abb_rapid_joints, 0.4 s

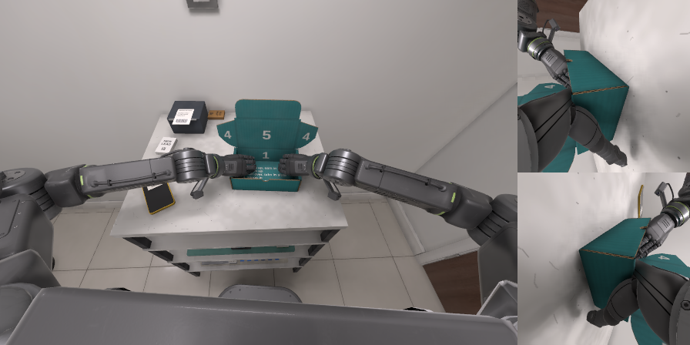R joints 58 50 -79 119 38 -45 -29, 505 -95 869, 70 -11 -71, 0 99 -16, 60, tips 12 8 104, 14 90 102, 3 71 105, -10 71 102, -23 73 91. L joints 62 53 -87 121 34 -38 -19, 493 94 866, 68 6 -73, -2 100 7, 81, tips 12 10 103, 16 -91 103, 4 -89 105, -10 -90 102, -24 -88 86. Torso joints 695. Base. Camera 122 3 1356, 59 3 -81, 6 -100 0
T_ROB_R: MoveAbsJ [57.6,50.2,-79.1,119.3,37.9,-44.8,-29.0], vmax, fine, tool0;
T_ROB_R: g_MoveTo 60.0;
T_ROB_R: Set_thumb [12.4,7.9,104.3];
T_ROB_R: Set_index [13.7,90.3,101.6];
T_ROB_R: Set_middle [3.2,70.8,105.4];
T_ROB_R: Set_ring [-10.2,71.1,102.1];
T_ROB_R: Set_little [-23.2,73.0,91.5];
T_ROB_L: MoveAbsJ [62.3,53.2,-86.8,121.1,34.3,-38.1,-19.1], vmax, fine, tool0;
T_ROB_L: g_MoveTo 80.6;
T_ROB_L: Set_thumb [12.3,9.7,103.2];
T_ROB_L: Set_index [16.3,-90.9,103.4];
T_ROB_L: Set_middle [3.5,-89.3,105.5];
T_ROB_L: Set_ring [-10.1,-89.6,102.0];
T_ROB_L: Set_little [-23.5,-87.5,85.9];
Set_torso [694.8];
Set_base [0.0,0.0,0.0];

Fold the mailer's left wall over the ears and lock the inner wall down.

T_ROB_R: MoveAbsJ [57.2,49.9,-79.7,118.6,37.1,-44.4,-29.9], vmax, fine, tool0;
T_ROB_R: g_MoveTo 44.0;
T_ROB_R: Set_thumb [12.5,8.1,104.3];
T_ROB_R: Set_index [20.1,76.5,105.4];
T_ROB_R: Set_middle [3.2,70.1,105.3];
T_ROB_R: Set_ring [-10.1,70.4,102.4];
T_ROB_R: Set_little [-23.2,73.2,91.4];
T_ROB_L: MoveAbsJ [60.5,53.4,-86.5,120.5,30.6,-36.7,-18.6], vmax, fine, tool0;
T_ROB_L: Set_thumb [13.1,9.3,103.2];
T_ROB_L: Set_index [18.8,-85.2,105.7];
T_ROB_L: Set_middle [3.6,-89.1,105.3];
T_ROB_L: Set_ring [-10.1,-89.9,102.0];
T_ROB_L: Set_little [-23.5,-87.8,85.9];
Set_torso [693.3];
